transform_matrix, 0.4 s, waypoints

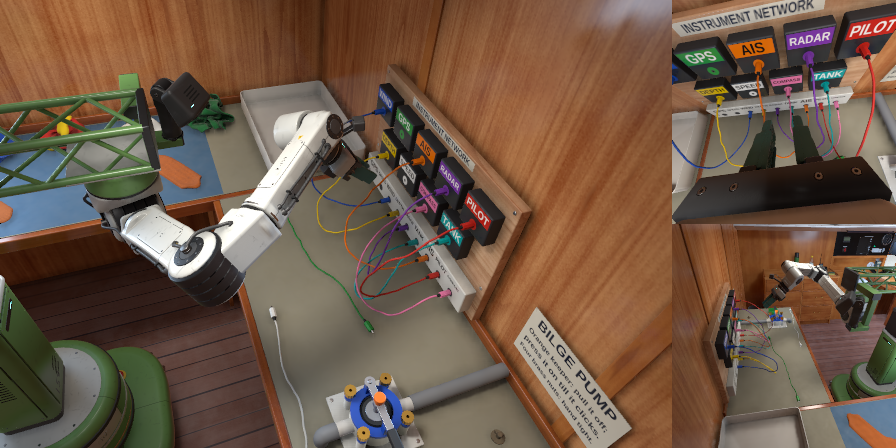R 841 -74 1182, 74 5 -67, 7 -100 0, 27. Base. Camera 453 -827 1865, 28 64 -71, 94 -34 5
matrix: 0.664 0.073 0.744 0.841 0.051 -0.997 0.053 -0.074 0.746 0.003 -0.666 1.182; gripper: 0.027
base: 0.000 0.000 0.000

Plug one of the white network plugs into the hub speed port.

matrix: 0.625 0.361 0.692 0.752 0.241 -0.933 0.268 -0.085 0.742 -0.001 -0.670 1.152; gripper: 0.038
